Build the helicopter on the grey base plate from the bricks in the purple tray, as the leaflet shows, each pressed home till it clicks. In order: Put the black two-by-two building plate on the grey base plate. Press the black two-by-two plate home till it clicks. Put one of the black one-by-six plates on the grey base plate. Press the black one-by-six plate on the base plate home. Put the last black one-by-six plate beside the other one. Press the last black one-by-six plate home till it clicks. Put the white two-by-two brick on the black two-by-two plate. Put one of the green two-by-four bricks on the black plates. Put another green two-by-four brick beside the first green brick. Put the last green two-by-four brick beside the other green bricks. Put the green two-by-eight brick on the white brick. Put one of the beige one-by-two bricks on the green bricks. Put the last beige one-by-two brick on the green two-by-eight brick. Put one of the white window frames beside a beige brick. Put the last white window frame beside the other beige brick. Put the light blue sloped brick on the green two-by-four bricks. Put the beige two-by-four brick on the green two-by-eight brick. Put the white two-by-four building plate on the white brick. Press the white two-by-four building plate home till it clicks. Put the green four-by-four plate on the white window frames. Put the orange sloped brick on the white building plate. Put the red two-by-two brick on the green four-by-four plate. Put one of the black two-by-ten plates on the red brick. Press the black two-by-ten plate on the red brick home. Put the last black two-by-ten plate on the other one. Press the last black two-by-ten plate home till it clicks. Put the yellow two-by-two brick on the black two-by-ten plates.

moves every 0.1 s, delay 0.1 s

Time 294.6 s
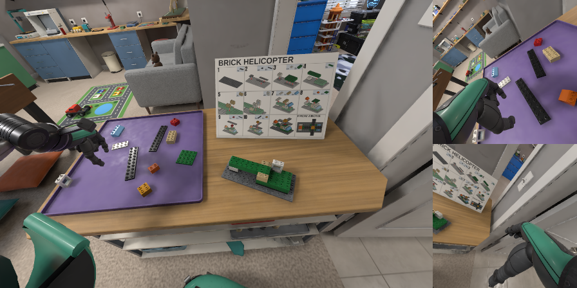C545 R597525264499600500536500593096t515488623i521606624m504606625r487607622l472604602e624533188 L397590328500600500522500403028t515483624i515423625m506456574r490460566l479461559e378552222

Re500499499 L445503488500510500500e506503483
L447504487500510501500e504502490
L450504488500510501500e502501495
L457506489500508500500e501504501
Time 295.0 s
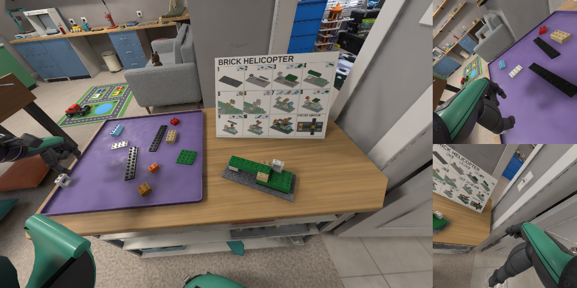C545 R597525264499600500536500593096t515488623i521606624m504606625r487607622l472604602e624533188 L373591322500600500508500400028t515483624i515423625m506456574r490460566l479461559e381553214

L467507492500506500500
L480509495500504501500
L490510498500502501500
L497507499
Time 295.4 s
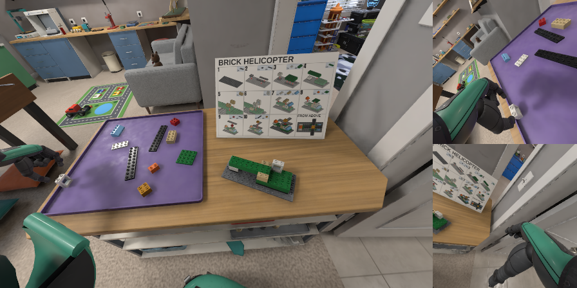C545 R597525264499600500536500593096t515488623i521606624m504606625r487607622l472604602e624533188 L359595318500600500498500400028t515483624i515423625m506456574r490460566l479461559e381554214

hold
hold
hold
L501503499500500501500
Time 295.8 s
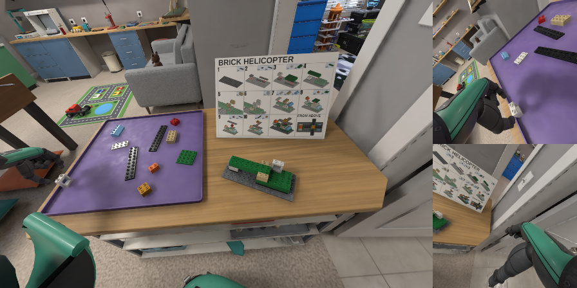C545 R597525264499600500536500593096t515488623i521606624m504606625r487607622l472604602e624533188 L358596318500600500498500400028t515483624i515423625m506456574r490460566l479461559e381554214

L503506498500499502500
L503510498
L502511499
L500510499
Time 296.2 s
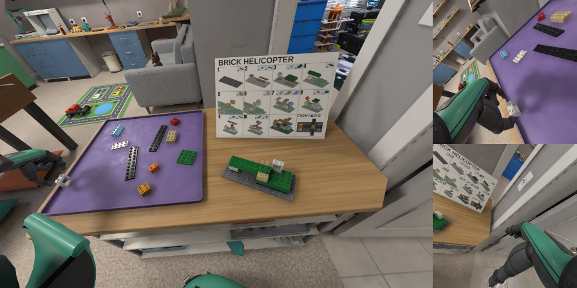C545 R597525264499600500536500593096t515488623i521606624m504606625r487607622l472604602e624533188 L359599317498600500498500400028t515483624i515423625m506456574r490460566l479461559e382555213

L499507500
hold
L500500500
Lt500498500i500502500
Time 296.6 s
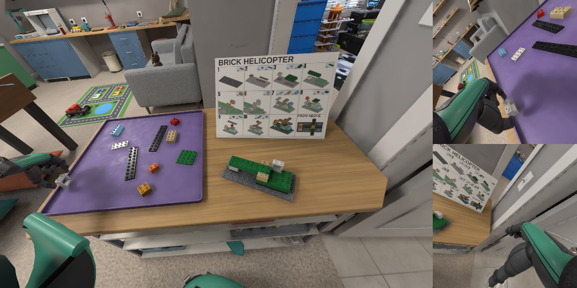C545 R597525264499600500536500593096t515488623i521606624m504606625r487607622l472604602e624533188 L359602317498600500498500400028t515483624i515423625m506456574r490460566l479461559e382555213

Lt500495500i500504500
Li500504500
Li500504500
Lt500497500i500504500
Lt500497500i500504500
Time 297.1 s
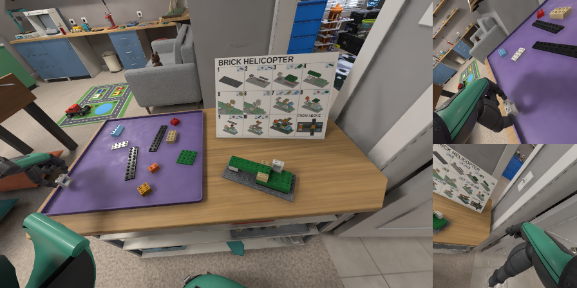C545 R597525264499600500536500593096t515488623i521606624m504606625r487607622l472604602e624533188 L359602317498600500498500400021t515479624i515428625m506456574r490460566l479461559e382555213

Li500504500
Lt500497500i500504500
Lt500497500i500504500
Lt500496499i500505499
Lt501481495i502519494m500500497r500499498l500500498
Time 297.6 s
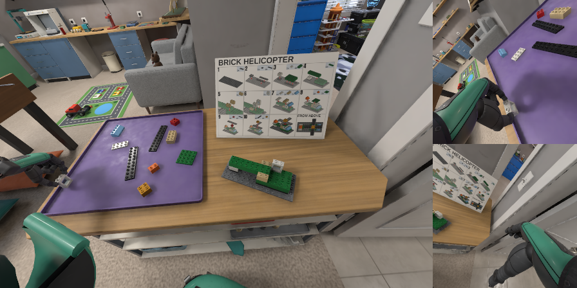C545 R597525264499600500536500593096t515488623i521606624m504606625r487607622l472604602e624533188 L359602317498600500498500400017t515476624i515432626m506456574r490460566l479461559e382555213

Lt503469489i505531487r500500497
Lt504465486i506534484m500500497r500500497l501500497
Lt504464485i507535484m500500497r500500497
Lm500500497r500500497l501499498
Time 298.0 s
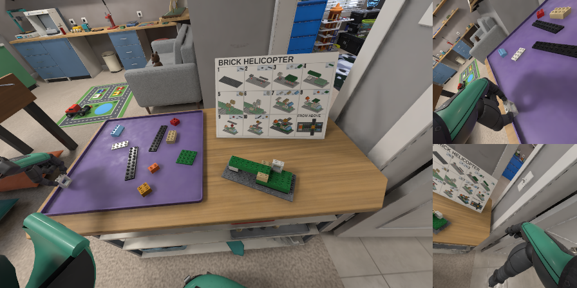C545 R597525264499600500536500593096t515488623i521606624m504606625r487607622l472604602e624533188 L359602317498600500498500400014t515474624i515434625m507456571r490460563l479461557e382555213

Lm500500497r500500497l501499498
Lm500500497r500500497l500500498
L500498500m500500497l500500498
L500491500m500500497r500499497l500500498
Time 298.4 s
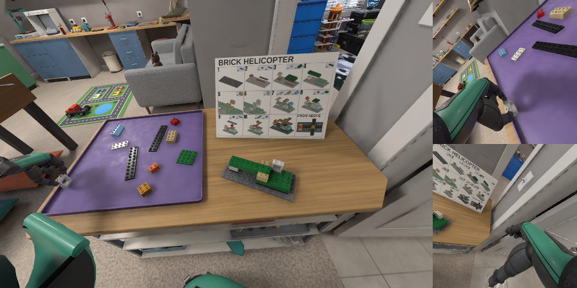C545 R597525264499600500536500593096t515488623i521606624m504606625r487607622l472604602e624533188 L359602317498600500498500400014t515474624i515434625m507456567r490460560l479460554e382555213

L502481500e500500500
L508472501500502500500m500500497l500499498
L516467503500505500500
L530471506500510500500t503465486m500499498r500499499
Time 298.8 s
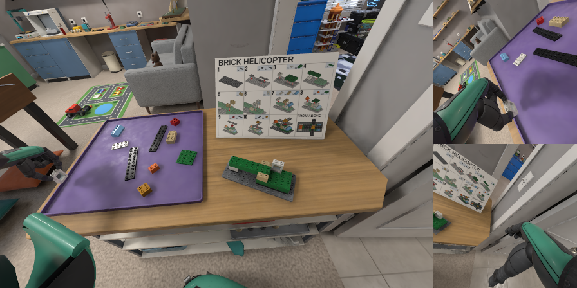C545 R597525264499600500536500593096t515488623i521606624m504606625r487607622l472604602e624533188 L361593318498600500496500400014t515474624i515434625m507456564r490459557l478459552e382554213

L544479508500514500500
L551488509500517500500e497499508
L553493509500518499500r499499499l500499500e497502512
L554495510500518499500e496501515
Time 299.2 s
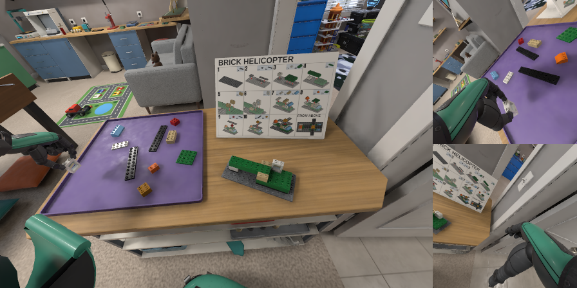C545 R597525264499600500536500593096t515488623i521606624m504606625r487607622l472604602e624533188 L380585321497600501475500403014t515474624i515434625m507455562r490458557l478459551e380552215

L554495509500517499500e495497517
L554496509499517499500e494496521
L554496509500517499500
L554496508500517499500
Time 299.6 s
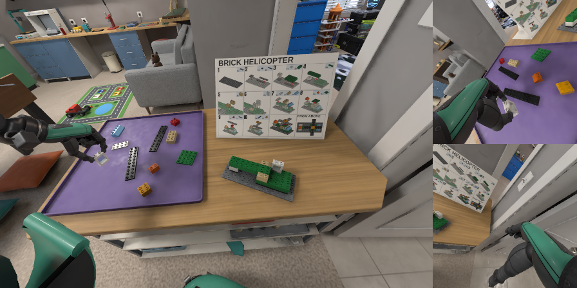C545 R597525264499600500536500593096t515488623i521606624m504606625r487607622l472604602e624533188 L403583326498600501451500413014t515474624i515434625m507455562r490458556l478458551e378551223

L554496507500518499500e495492529
L555496505500518499500e497493533
L555496503500517499500e498492533
L554496501500517500500
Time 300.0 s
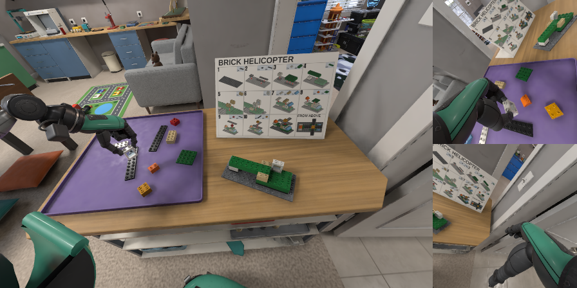C545 R597525264499600500536500593096t515488623i521606624m504606625r487607622l472604602e624533188 L427582328499600501430500429014t515474624i515434625m507455562r490458556l478458551e376548235

L554497499500517500500
L554497498500517499500
L554498496500517499500
L554498494500517499500
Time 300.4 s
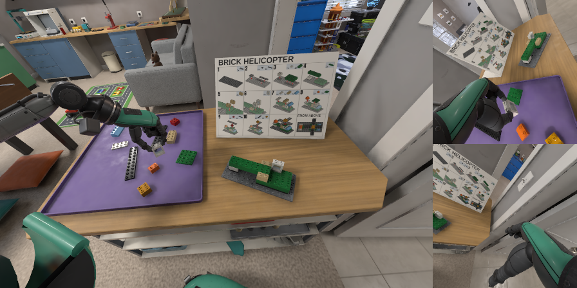C545 R597525264499600500536500593096t515488623i521606624m504606625r487607622l472604602e624533188 L451580328499600501414499449014t515474624i515434625m507455562r490458556l478458551e376541251

L554498492500518499500
L554498491500518499500
L554498490500517499500
L553499488499517499500e524479542
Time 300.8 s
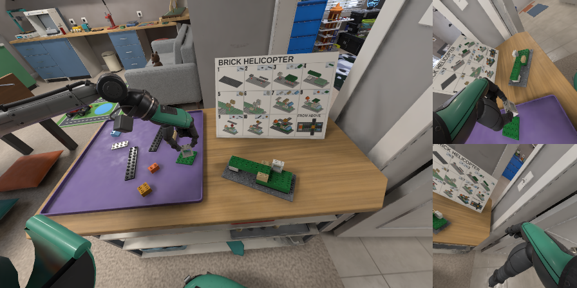C545 R597525264499600500536500593096t515488623i521606624m504606625r487607622l472604602e624533188 L474580324499600501404499473014t515474624i515434625m507455562r490458556l478458551e381533269

L552499486500517499500e529478540
L552498485500517499500
L552499484500517500500
L552499484500517499500
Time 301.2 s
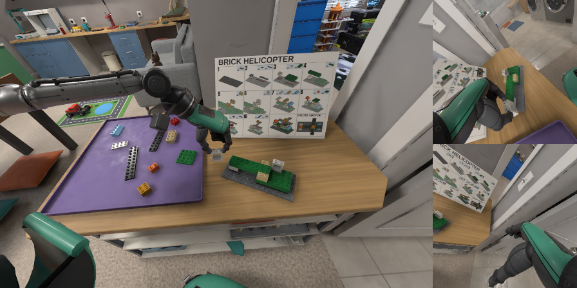C545 R597525264499600500536500593096t515488623i521606624m504606625r487607622l472604602e624533189 L497580318499600500400499499014t515474624i515434625m507455562r490458556l478458551e394524286

L552500484500517499500e544489531
L551500484500517499500e548491528
L550499484500516499500e549495524
L546501485500515499500e546499519
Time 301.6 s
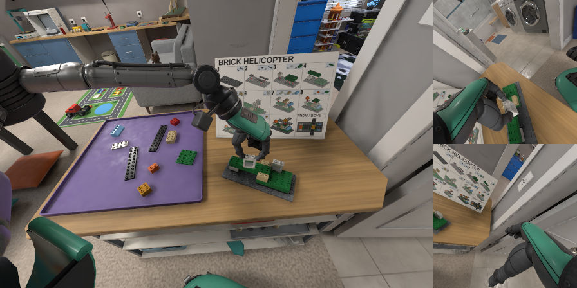C545 R597525264499600500536500593096t515488623i521606624m504606625r487607622l472604602e624533188 L519580311499600500403499525014t515474624i515434625m507455562r490458556l478458551e414519300

L541504487500513499500
L531510491500510499500
L520517494500507499500
L509520498
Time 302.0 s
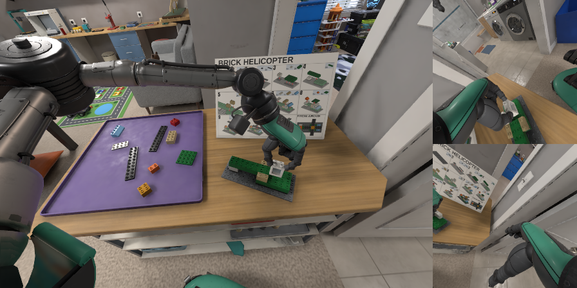C545 R597525264499600500536500593096t515488623i521606624m504606625r487607622l472604602e623533188 L535583306499600500409499542014t515474624i515434625m507455562r490458556l478458551e432520308

L503520500500501499500
L500516500
L499511500
L499505500e501498500
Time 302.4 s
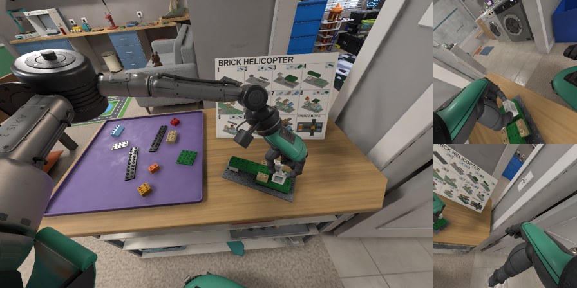C545 R597525264499600500536500593096t515488623i521606624m504606625r487607622l472604602e624533188 L537591305500600499410500543014t515474624i515434625m507455562r490458556l478458551e435525309

Le501496500
L500499500
hold
hold
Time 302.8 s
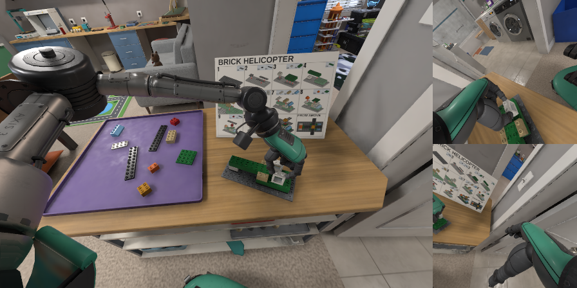C545 R597525264499600500536500593096t515488623i521606624m504606625r487607622l472604602e624533188 L537592305500600500410500543014t515474624i515434625m507455562r490458556l478458551e435524309

hold
L497501501501499500500
L494503502502499500500
L494505502
L497505502501499500500
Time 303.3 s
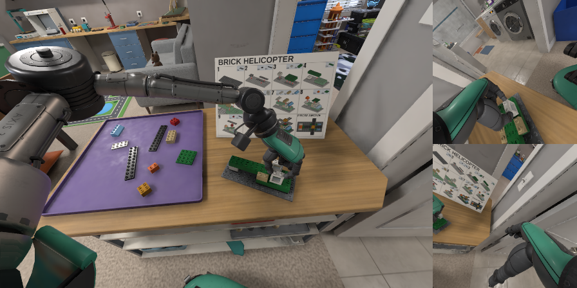C545 R597525264499600500536500593096t515488623i521606624m504606625r487607622l472604602e624533188 L536592306500600501409499542014t515474624i515434625m507455562r490458556l478458551e434524308

L499504502
L500503501
L500503500
hold
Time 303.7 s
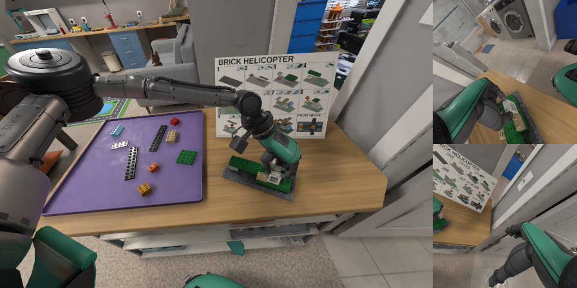C545 R597525264499600500536500593096t515488623i521606624m504606625r487607622l472604602e624533188 L535594307500600502409499541014t515474624i515434625m507455562r490458556l478458551e434525308

hold
L500500499
L500497499
hold
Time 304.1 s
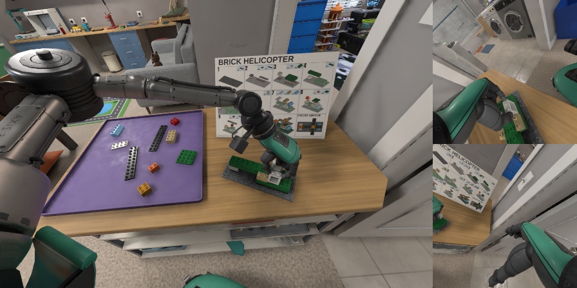C545 R597525264499600500536500593096t515488623i521606624m504606625r487607622l472604602e624533188 L535594307500600502409499542014t515474624i515434625m507455562r490458556l478458551e434525308

L499499500500501500500
L499501500
L499502500
L500502500
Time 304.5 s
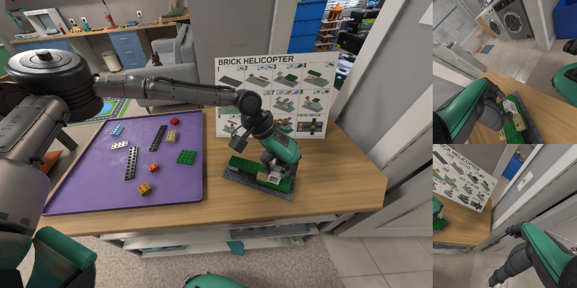C545 R597525264499600500536500593096t515488623i521606624m504606625r487607622l472604602e624533189 L535594307500600502409499542014t515474624i515434625m507455562r490458556l478458551e434525308

hold
hold
L500499499
L500497499
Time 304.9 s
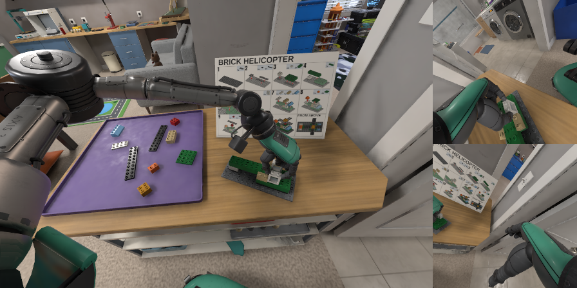C545 R597525264499600500536500593096t515488623i521606624m504606625r487607622l472604602e624533189 L535594307500600502409499542014t515474624i515434625m507455562r490458556l478458551e434525309

L499498500
hold
L499502499
L500503499
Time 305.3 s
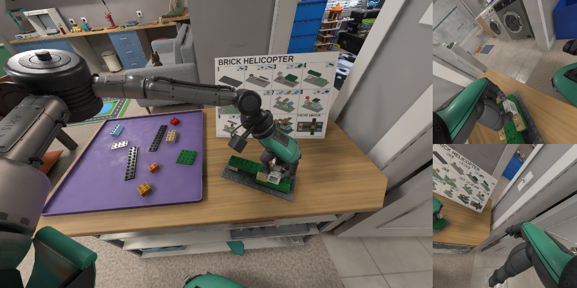C545 R597525264499600500536500593096t515488623i521606624m504606625r487607622l472604602e624533188 L535593307500600502409499542014t515474624i515434625m507455562r490458556l478458551e433525308

hold
hold
hold
L499502500
L499504500
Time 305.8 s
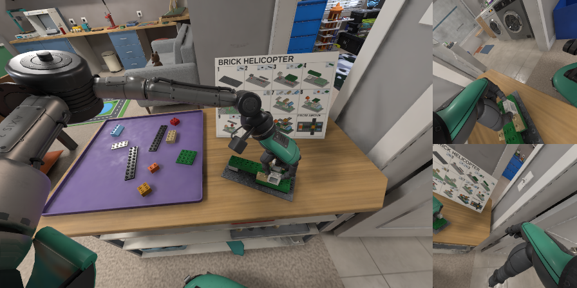C545 R597525264499600500536500593096t515488623i521606624m504606625r487607622l472604602e624533188 L535594307500600502409499542014t515474624i515434625m507455562r490458556l478458551e433525308

L500506500
L500507500
L500506500
L499507500500500500500
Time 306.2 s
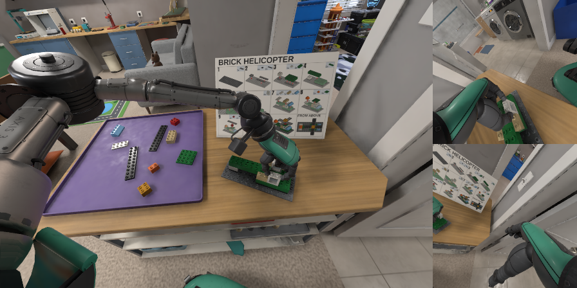C545 R597525264499600500536500593096t515488623i521606624m504606625r487607622l472604602e624533189 L535595307500600502409499542014t515474624i515434625m507455562r490458556l478458551e434526309

hold
L500507500
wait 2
L500505500t502472490i505527489
L500503500t501490498i502510498
L500501500t500501500i500499500
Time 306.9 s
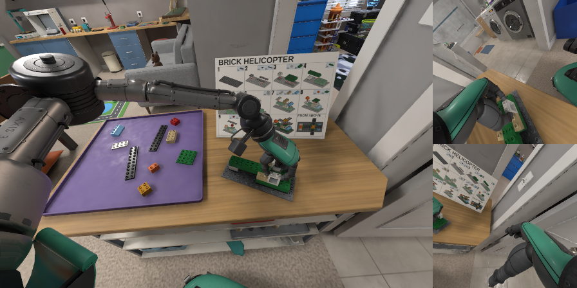C545 R597525264499600500536500593096t515488623i521606624m504606625r487607622l472604602e624533189 L535596307500600502409499542015t515474624i515434625m507455562r490458556l478458551e433526309

L499500500
Lt500501500i500499500
L500500500t500501500i500499500
Lt500503500i500498500
Lt500505500i500496500m500500501r500500501
L500498500t500506500i500493500m500501505r500502503l500500503
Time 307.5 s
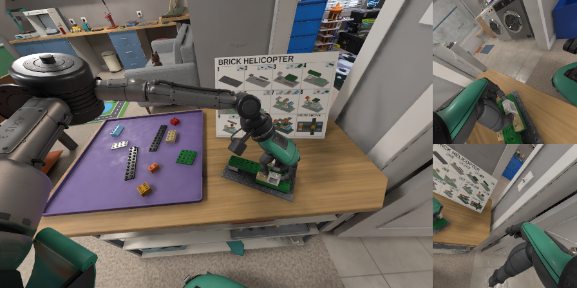C545 R597525264499600500536500593096t515488623i521606624m504606625r487607622l472604602e624533189 L535595307500600502409499542019t515477624i515431625m507455562r490458556l478458551e433526309

L500495500t500504500i500495500m500502507r500502506l501502505
L500487500t501501500m500502508r500501504l501502506e499492499
L497481501500499500500m499500506e496489498
L486481506500495500500m499499504r500500502e484490495
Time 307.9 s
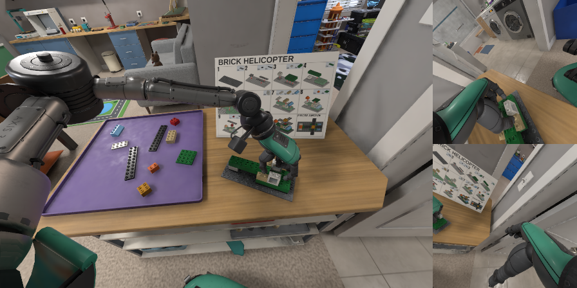C545 R597525264499600500536500593096t515488623i521606624m504606625r487607622l472604602e624533188 L535593307500600502409499542026t515482624i515425625m507457569r490460561l478460556e433525308

L474485512501490499500t500503500i500497500m500499503l500500502e471492491
L462492518501486499500t500508500i500491500r500500502e460495486
L455498521501484500500t500514500i500486500r500500502e456498482
L453501522501483500500t500514500i500486500r500500502l501501501e457500479
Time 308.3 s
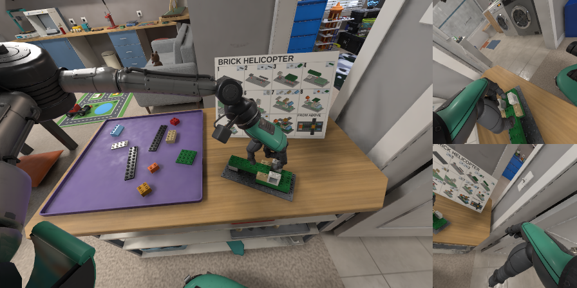C545 R597525264499600500536500593096t515488623i521606624m504606625r487607622l472604602e623533188 L524587312501600503405500530031t515485624i515422625m506456574r490459563l478460559e421521304

L453503523501483500500t500510500r500500502
L452504523501483500500
L452503523502483501500
L452503523502483501500
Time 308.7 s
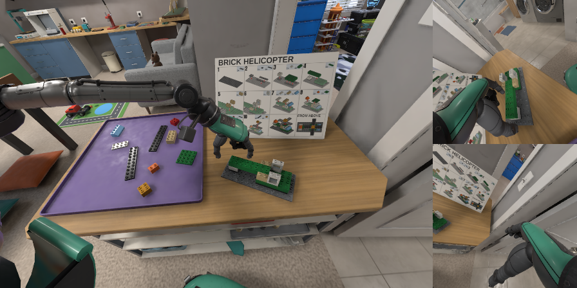C545 R597525264499600500536500593096t515488623i521606624m504606625r487607622l472604602e624533188 L504588322500600505400500505052t515499624i515408625m507456574r490460565l479461560e402523294

L452503523501483501500
L452503523501483501500
L453503524502483501500
L453503524502483501500
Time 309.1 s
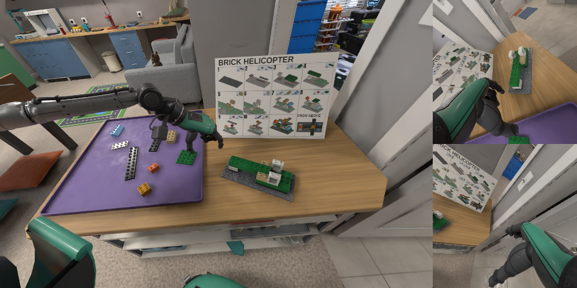C545 R597525264499600500536500593096t515488623i521606624m504606625r487607622l472604602e624533188 L480590333498600507403500476052t515499624i515408625m507456574r490460566l479461560e387530278

L453503524501483501500
L452503523501483501500
L452504523502483502500
L453503524502483502500
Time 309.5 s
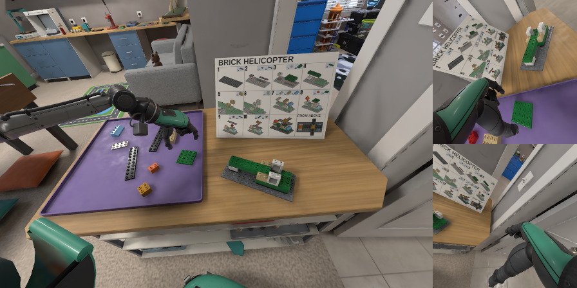C545 R597525264499600500536500593096t515488623i521606624m504606625r487607622l472604602e624533188 L459591343495600508412500452052t515499624i515408625m507456574r490460566l479461560e381534268

L453503524501482501500
L452503524501482501500e496506488
Re500500500 L452503524502483502500e498506491
L453503524502483502500e499505494
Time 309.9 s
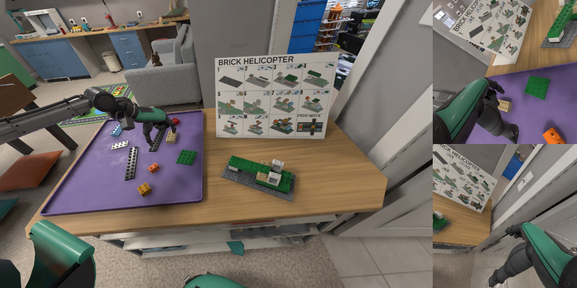C545 R597525264499600500536500593096t515488623i521606624m504606625r487607622l472604602e624533189 L438592353492599508428500431052t515499624i515408625m507456574r490460566l479461560e379536263

L453503524501483502500
L452504523501483502500
L452503524501483502500
L452503524501483502500
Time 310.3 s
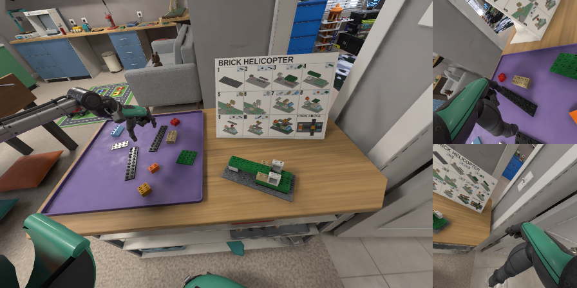C545 R597525264499600500536500593096t515488623i521606624m504606625r487607622l472604602e624533188 L420594362488599507445499416052t515499624i515408625m507456574r490460566l479461560e379537263

L453503524501482502500
L453503524501482502500
L453503524501483502500
L454503524501484503500
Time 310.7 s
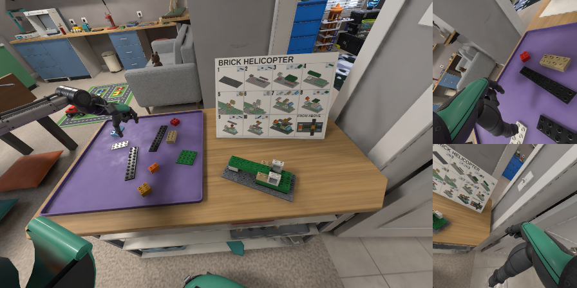C545 R597525264499600500536500593096t515488623i521606624m504606625r487607622l472604602e624533188 L397596374485599503472499404052t515499624i515408625m507456574r490460566l479461560e381534268

L457503523501485503500
L464504519501487502500
L472506515501489502500
L483508509501493501500
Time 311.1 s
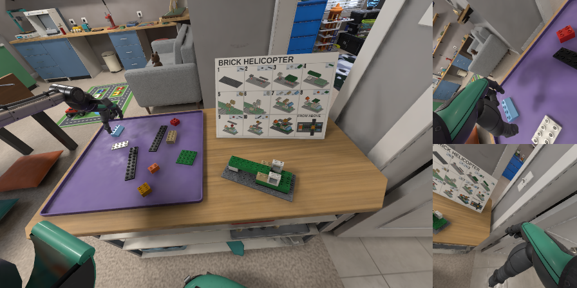C545 R597525264499600500536500593096t515488623i521606624m504606625r487607622l472604602e624533188 L381597381482598501491499400052t515499624i515408625m507456574r490460566l479461560e384533274

L493509504
L498507501
L500502501500500501500
hold
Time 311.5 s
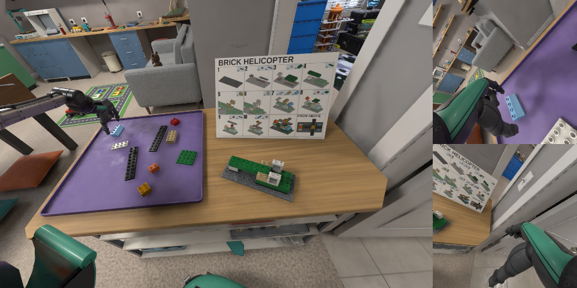C545 R597525264499600500536500593096t515488623i521606624m504606625r487607622l472604602e624533188 L376600384482598500497500400052t515499624i515408625m507456574r490460566l479461560e386533278

L501500500
hold
L499504501
L499508503501500499500
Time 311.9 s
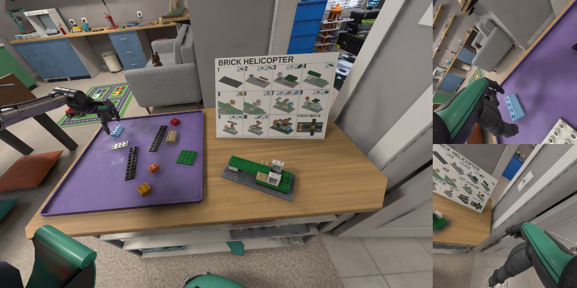C545 R597525264499600500536500593096t515488623i521606624m504606625r487607622l472604602e624533188 L376601384481598500497499400052t515499624i515408625m507456574r490460566l479461560e387533278

L500512503
L500513502
L500511500
L499507499
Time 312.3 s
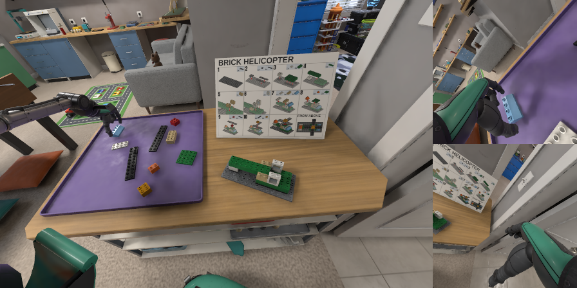C545 R597525264499600500536500593096t515488623i521606624m504606625r487607622l472604602e624533188 L376605385482598501497500400052t515499624i515408625m507456574r490460566l479461560e388534280

L500503500
hold
hold
Lt500496500i500503500
